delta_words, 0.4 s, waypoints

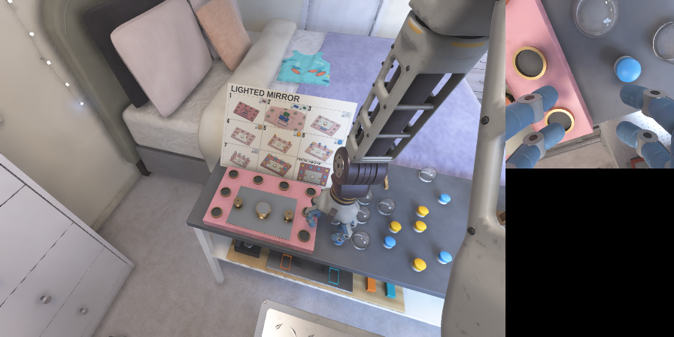R 204 586 290, 0 100 1, 81 0 -58, 52, tips 19 -34 146, 18 34 146, -18 32 146, -18 -31 146. Base. Camera 672, 0 76 64, 100 0 0

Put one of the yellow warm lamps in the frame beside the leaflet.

R right 142 near 54 tipaway 0 close 1t500500500i500499501m500501500r500498501 B500500500
